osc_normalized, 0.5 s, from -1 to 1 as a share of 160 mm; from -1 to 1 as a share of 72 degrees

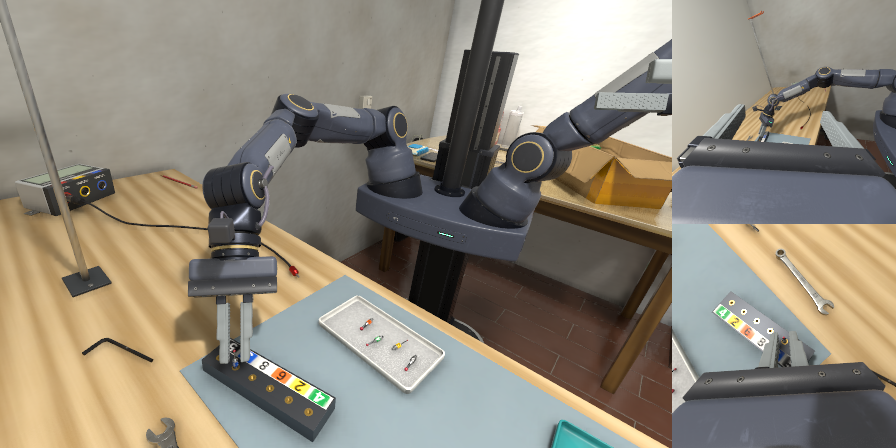R 777 -44 47, 47 44 -77, 69 -73 0, 14. L 457 279 389, 27 -96 -7, -92 -23 -32, 110. Camera 994 224 405, -77 -46 -45, -54 84 7

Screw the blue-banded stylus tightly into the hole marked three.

[0.006, -0.012, -0.001, 0.000, -0.001, 0.176, 0.81, 0.001, -0.001, 0.000, 0.000, 0.000, 0.000, -1.00]
